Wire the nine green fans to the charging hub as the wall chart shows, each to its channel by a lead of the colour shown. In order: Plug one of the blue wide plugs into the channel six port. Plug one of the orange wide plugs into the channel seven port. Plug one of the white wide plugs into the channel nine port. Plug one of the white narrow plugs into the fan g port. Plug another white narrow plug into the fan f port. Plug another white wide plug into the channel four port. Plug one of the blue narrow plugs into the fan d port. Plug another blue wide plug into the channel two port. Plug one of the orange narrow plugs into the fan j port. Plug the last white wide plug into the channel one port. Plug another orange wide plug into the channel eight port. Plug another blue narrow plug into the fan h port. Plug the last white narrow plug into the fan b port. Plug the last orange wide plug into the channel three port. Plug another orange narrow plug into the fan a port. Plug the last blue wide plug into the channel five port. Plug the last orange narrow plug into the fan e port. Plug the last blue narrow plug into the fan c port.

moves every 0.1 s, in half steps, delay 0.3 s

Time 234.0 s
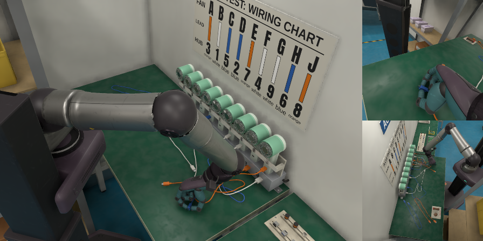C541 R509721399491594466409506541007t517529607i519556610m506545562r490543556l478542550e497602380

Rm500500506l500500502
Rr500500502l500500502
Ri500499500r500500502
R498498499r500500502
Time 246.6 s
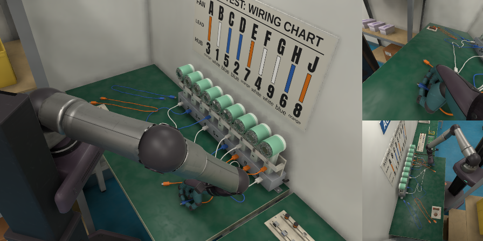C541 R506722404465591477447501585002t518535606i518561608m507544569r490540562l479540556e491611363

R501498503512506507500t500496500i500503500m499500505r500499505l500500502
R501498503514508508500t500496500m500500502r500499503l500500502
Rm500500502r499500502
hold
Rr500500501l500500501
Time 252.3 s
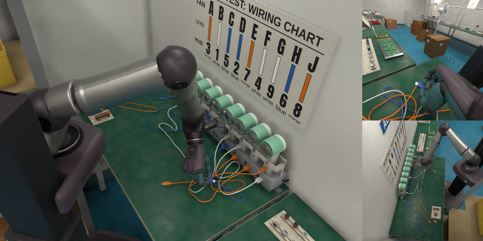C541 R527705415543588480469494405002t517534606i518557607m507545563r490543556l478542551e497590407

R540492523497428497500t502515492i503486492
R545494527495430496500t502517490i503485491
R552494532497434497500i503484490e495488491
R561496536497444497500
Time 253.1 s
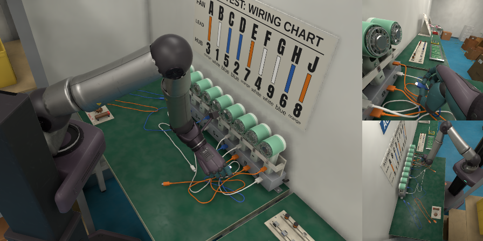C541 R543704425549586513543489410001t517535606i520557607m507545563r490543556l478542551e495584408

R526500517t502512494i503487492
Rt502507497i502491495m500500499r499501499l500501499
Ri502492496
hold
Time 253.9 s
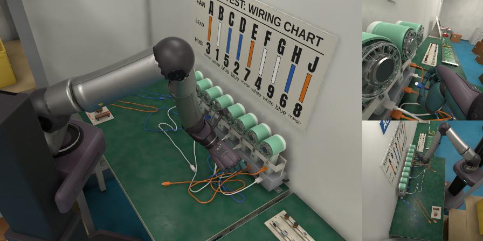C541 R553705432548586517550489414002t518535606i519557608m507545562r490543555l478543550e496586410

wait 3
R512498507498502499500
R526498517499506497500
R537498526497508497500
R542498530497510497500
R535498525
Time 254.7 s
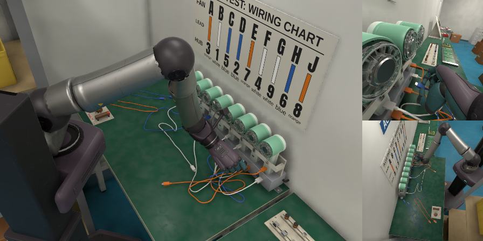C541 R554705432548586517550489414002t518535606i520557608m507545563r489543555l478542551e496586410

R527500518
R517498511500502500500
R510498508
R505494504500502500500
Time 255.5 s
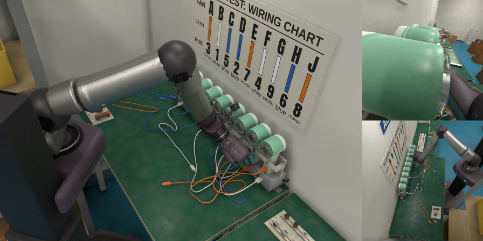C541 R563705437550586512545487412002t517535606i520557608m507545563r489543555l478542551e497591415

R504486502500506500500t504515492i503486491e500500494
R504486502t504517491i503485490e500500494
Rt505517490i504484489e500498496
hold
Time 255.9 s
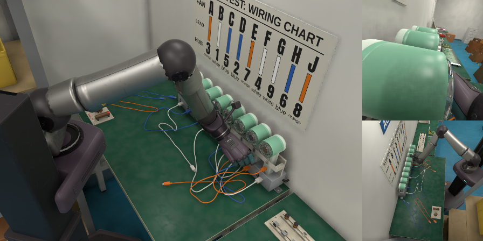C541 R563704438550586512542488410002t516535606i518557608m507545563r490543556l478542551e497590416

hold
hold
hold
R504490502
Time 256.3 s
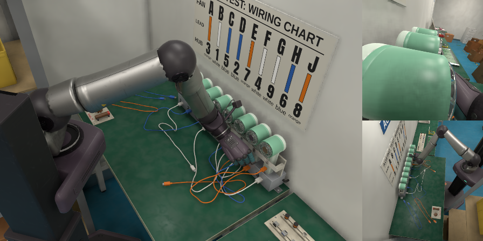C541 R563703438549586511541488410002t515535606i518557607m507545563r490543556l478542551e497591415

R506492502
R507492503
R509494504
R510494506
R510494506
R512494507
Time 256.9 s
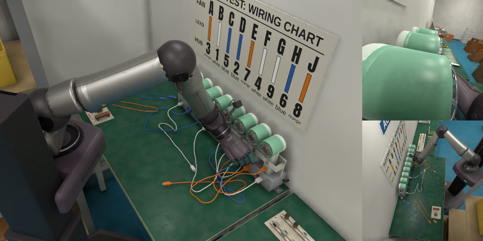C541 R563703438549586511541488410002t515535606i518557607m507545563r490543556l478542551e497591415

R512494507
R511494509
hold
R509494506
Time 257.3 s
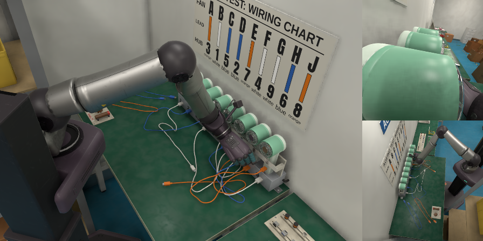C541 R564703438550586510541488410001t515535606i518557607m507545563r490543556l478542551e497591415

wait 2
R503492503501500498500
R500492500t506513494i503487493
Rt502504498i501495498
R500494500t500499500i500501500
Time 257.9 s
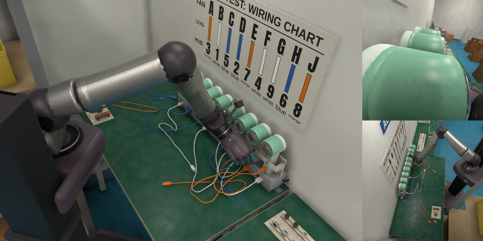C541 R564703439550586511541488410001t515535605i518557607m507545563r490543556l478542551e498592415

Rt500497500i500503500
Rt500495500i499505499
Rt501492500i499509499m500499505r500498503l501498503
Rt502494501m500498507r500499503l501497505
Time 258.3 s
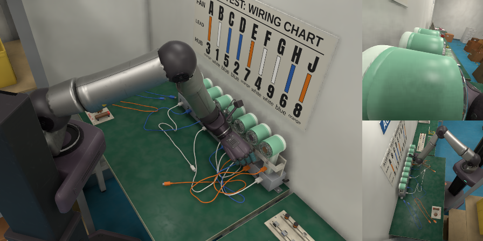C541 R564703438550586511541488410002t515534606i518558608m507545563r490543556l478542551e497591415

Rt502497500i499504500m500498507r500498506l500499503
R494496498m500500506r500499503l501498503
R486484492m500500505r500500502l501499503
R473470482r500500502
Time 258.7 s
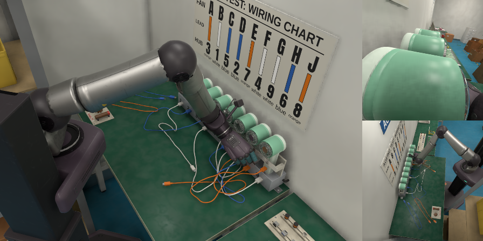C541 R565703439550586511541488410014t515527606i517567607m507544567r490542558l478540554e497591415

R446458467
R420456457500506500500r500500502l500500502
R387474460501522503500r500500502
R363496475504542506500e489480506
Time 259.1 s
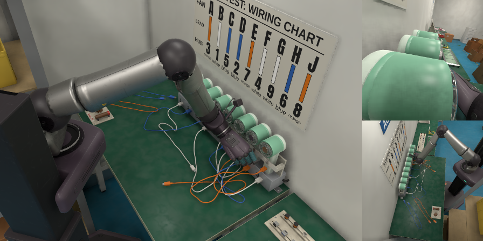C541 R563701438550586511541488410014t517527606i517567607m507543574r490541562l479539557e497589415

R356518504506562507500e504514528
R361530530507578509500r500499501
R380536557509588510500
R398538575509592510500
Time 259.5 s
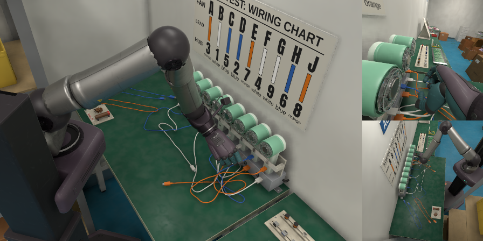C541 R547696432550586507532489406014t517527606i517567607m507543574r490541565l478539559e493581413

R404548582511592509500
R406558578512588507500
R412560562511576505500
R428552544507558503500
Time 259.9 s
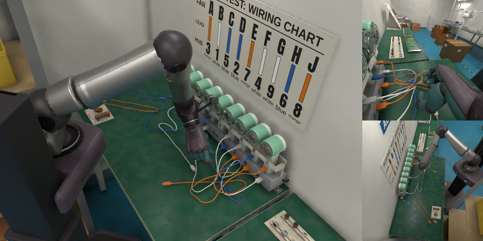C541 R527701438546588490488495401014t517527606i517567607m507543574r490540566l478539559e495588421

R453534524504536502500e509546510
R476518512
hold
hold
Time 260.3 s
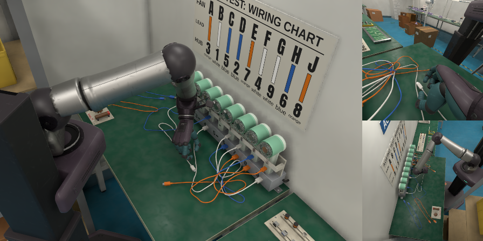C541 R513710449536590477447499415014t517527606i517567607m507543574r490540566l478539559e498601428

hold
R500512485502506501500
R503524471502512501500
R505536461500516500500
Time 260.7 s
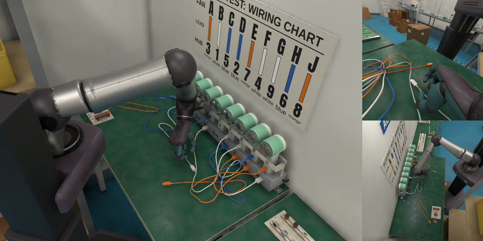C541 R511713450534591475440500420014t517527606i517567607m507543574r490540566l478539559e499604428

R504540463500514500500
R502536475
R499530487
R499520493501502498500
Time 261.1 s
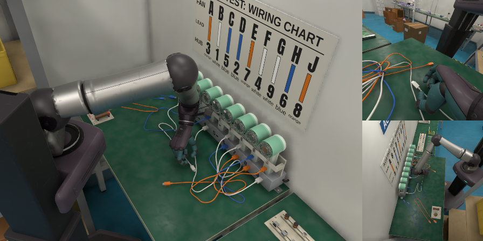C541 R511717446532591473436500423014t517527606i517567607m507543574r490540566l478539559e500606426

R499510497
R503502499
R507500499
R509500493
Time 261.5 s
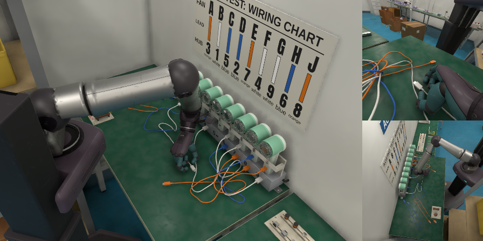C541 R511722444532591472433500425014t517527606i517567607m507543574r490540566l478539559e501610425

R512500487t501500501
hold
hold
R500500494
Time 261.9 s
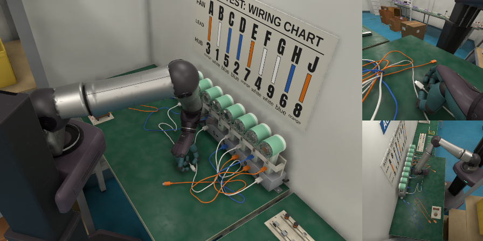C541 R512722444532591472433500425014t517527606i517567607m507543574r490540566l478539559e501610425

R500500496
hold
hold
hold
R498500499t500505500i500496500
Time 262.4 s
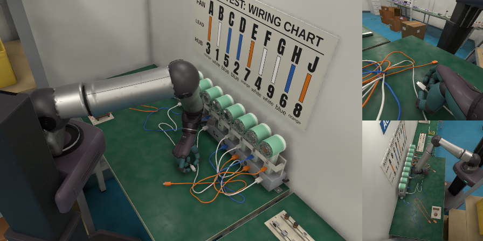C541 R513722442532591472433501425014t517527606i517567607m507543574r490540566l478539559e501610424

hold
Ri500496500
Ri501496500
Ri501496501
Rt500502500i501496501
Rt500503500i500495500
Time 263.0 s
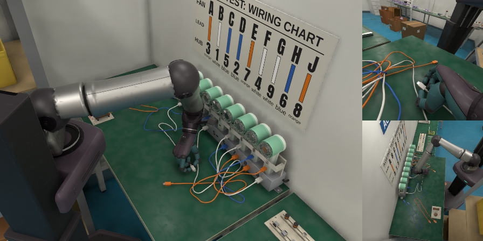C541 R514722443532591472433501425009t518530607i518564607m507543574r490540566l478539559e501610425

Rt500504500i500495500
Rt500503498i500496498
Rt501510495i502490494m500500497r500500498l501501498
Rt502516491i504484490r500500497
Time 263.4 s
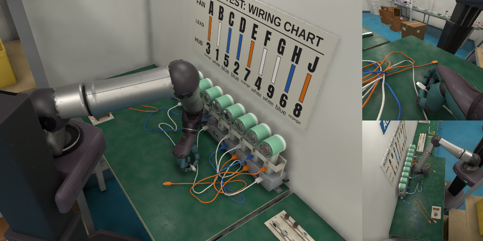C541 R513722442532591472433500425005t518532607i519559608m507543574r490540566l478539559e501610424

Rt502513494i503487493m500500497l501501497
Rt502514493i503486492m500500497r500500497
Rt502516492i504484491m500500497r500500497l501500498
Rt502518490i504483489m500500497l500500498
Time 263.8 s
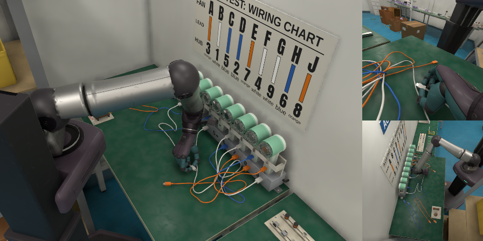C541 R513722442532591472433500425002t518534606i518558608m507543572r490540564l479540558e501610425

Rm500500497r500500497l500500498
Ri504482489m500500497l500500498
Rm500500497r500501497l500501498
hold
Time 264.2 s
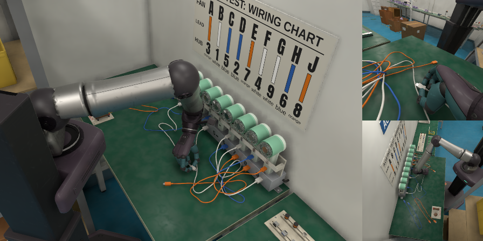C541 R513722442532591472433500425002t517534606i518558608m507543568r490540561l479540555e501610425

R497496501i504482488m500501498r500501498l500501498
R495486502
R491468505
R491446505t502515492i503485491m500501498r500501499l500501499
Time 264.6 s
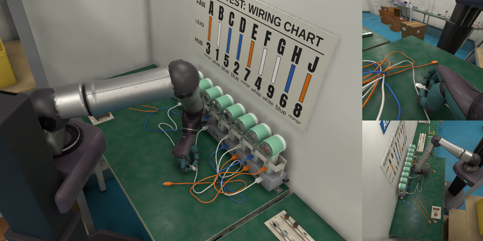C541 R513722442532591472433500425002t517534607i518557609m507543565r490541558l478541553e501610425

R485432520500490500500t501510495i502490494l500501499
R478428543498474499500t501509496i502490495
R467432571499454497500r499501499
R461442590497442497500
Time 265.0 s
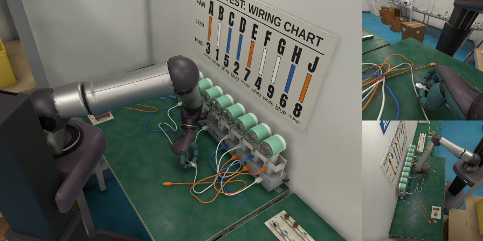C541 R513716443532591472434500425002t517534607i519557609m507545563r490542556l478542551e500607424

R457454601498434495500
R454468607498430495500e464480578
R452478608500430496500
R453488606500430496500
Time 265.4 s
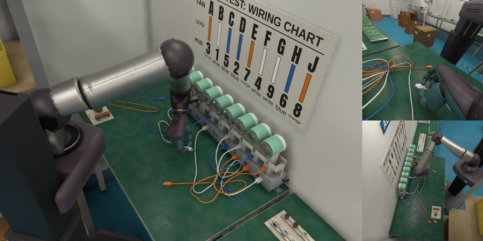C541 R508706455539590480454500411002t517534607i519557609m507545562r490543556l478542551e497598430

R454492607500430496500
R454496609500428494500
R456496609502428494500
R456496609502428494500
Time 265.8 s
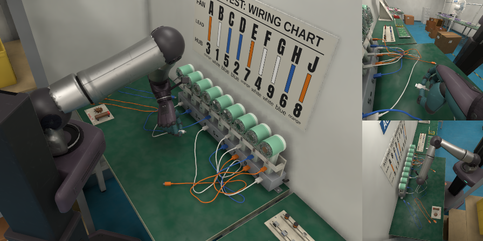C541 R501703473546589496492500400002t517534607i519557609m507545562r489543555l478542551e491595443

R465494607502434496500
R482496603502440496500t502510495i501490494m500500501e471504540
R504498592502454496500t502509495i501491494e480508528
R527500578503468499500t502510495i501490494e491514518
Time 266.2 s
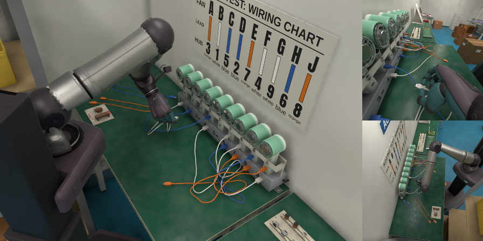C541 R495702492546588515532500405002t517534607i519557609m507545562r489543555l478542551e483594454

R541502560503482499500t502512494i502488493e498516510
R545502544t502511494i502489493r500501500
R538502528t502509495i501491494
R523502513500498500500t502508496
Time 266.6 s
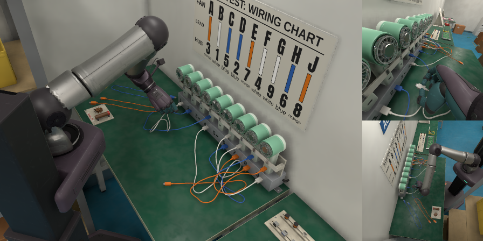C541 R495702508542587527554500416003t517534607i519557609m507545563r489543555l478542551e479595460

R511500505
Rt502509496
hold
hold
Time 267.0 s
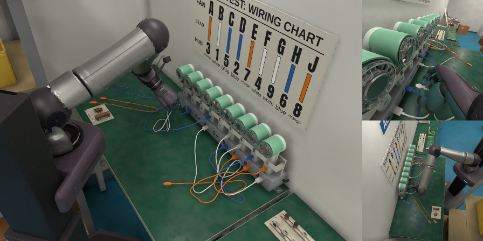C541 R501703513541587528556500417003t517534606i519557609m507545563r490543556l478542551e480597461

hold
hold
R512498507
R526500515
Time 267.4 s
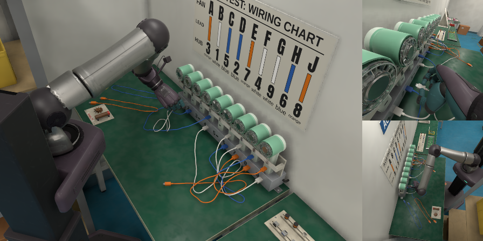C541 R501703513541587528557500418002t518534606i519557609m507545563r490543556l478542551e480597461

R540500523
R543500526501500498500
R537498521
R527498518
R518498509
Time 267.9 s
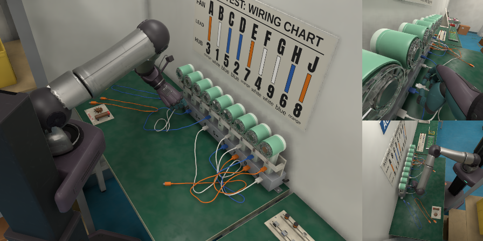C541 R505703515541587528557500417002t518534606i519557609m507545563r490543556l478542551e480598461

R510498506
R507498503500504500500
R504496502500508500500
R504496502500510500500i501490494
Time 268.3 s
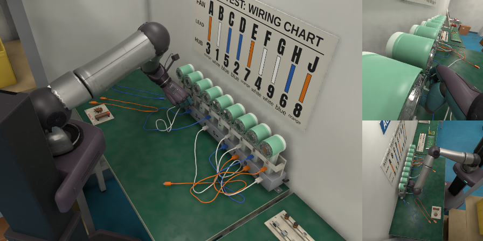C541 R510703518542587528556500417002t518534606i519557609m507545563r490543556l478542551e480600461

R504494502502512501500t503512494i502488493
R504494502502512501500t503513493i502487492
R506494502502512501500t503515492i502485490
Rt504516491i498483488
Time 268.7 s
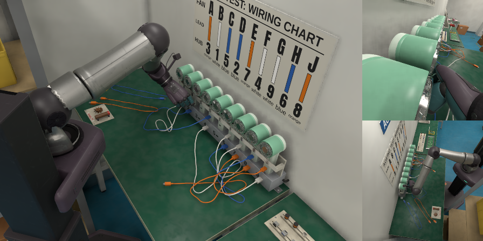C541 R511702519542587527554500416003t517534606i519557609m507545563r490543556l478542551e480601462

Rt505517491i501482487
hold
Rt505518490
Ri504482488
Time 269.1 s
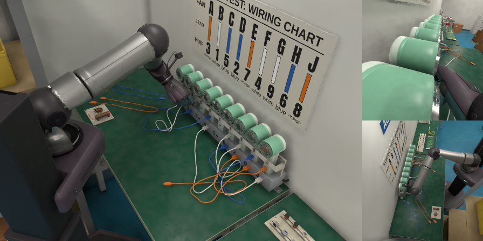C541 R512702519544587525549500413002t516534606i519558609m507545563r490543556l478542551e480602463

hold
hold
R504498502
R506498502
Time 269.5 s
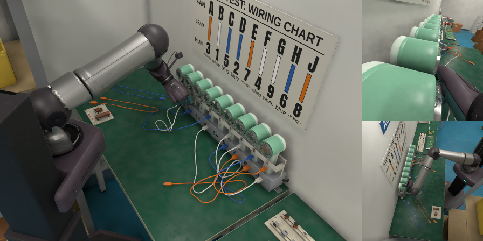C541 R511702519544587524548501412002t517534606i518557609m507545563r490543556l478542551e480602463

R507498505
R509498506
R510498506
R512498507
R512498507
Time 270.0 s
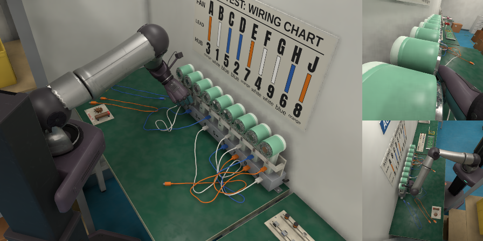C541 R512702519543587524548501412002t517534606i518557609m507545563r490543556l478542551e480602463

R512498507
R510498506
hold
hold
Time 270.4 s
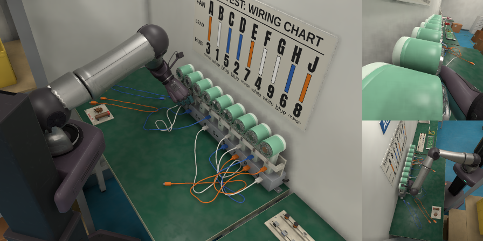C541 R512702520543587524548500412002t517534606i518557609m507545563r490543556l478542551e480603463

hold
hold
hold
R498498499
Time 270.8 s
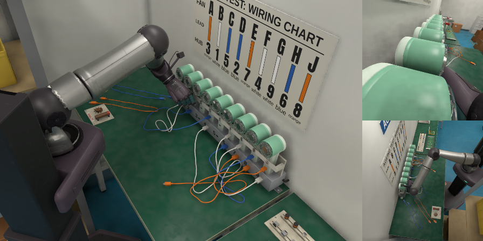C541 R513702520544587524548500412002t517534606i518558609m507545563r490543556l478542551e480603463

R490498494
R480498485500498500500
R468500478500496500500t502516491i504483488
R454500469498492499500t501517490
R452500465498488499500t501517491
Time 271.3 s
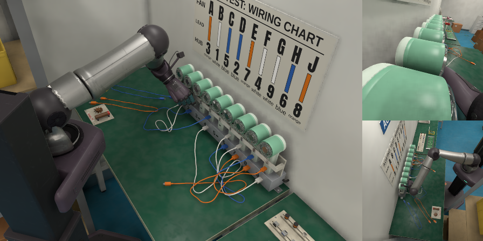C541 R513702520544587524548500412002t519534606i518557609m507545563r490543556l478542551e480603463

R452502465498486499500t500512494i503488492m500500499
R456504469500488500500t499509496i502491494
R470502477500492500500
R484500487
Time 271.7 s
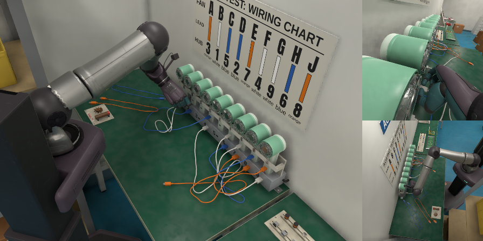C541 R507702516543587526551500414002t520534607i518557609m507545563r490543556l478542551e479600462

hold
hold
hold
R483496489
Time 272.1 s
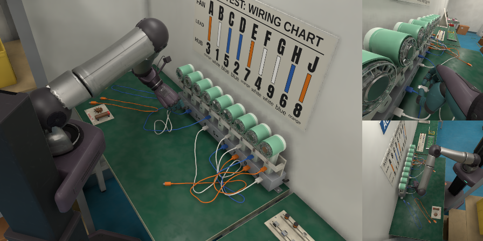C541 R501703513542587528556500417003t519534607i518557609m507545562r490543556l478542551e479597461

R469494476500502500500
R450498463500514500500e500500500
R446508452499530502500
R444520447498546504500
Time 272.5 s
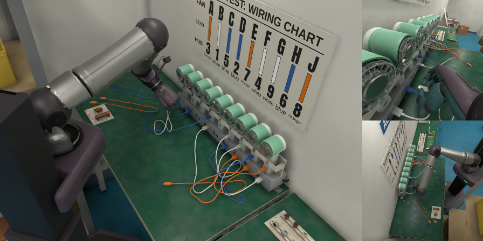C541 R501703512542587528556500417003t519533607i518557609m507545562r490543556l478542551e479597461

R449528445498558504500t500510495i502490494m500500501
R451532445498564504500t500512493i502488492
R454534444498566504500t501514492i503487491
R454534444498568506500t501515491i501485489
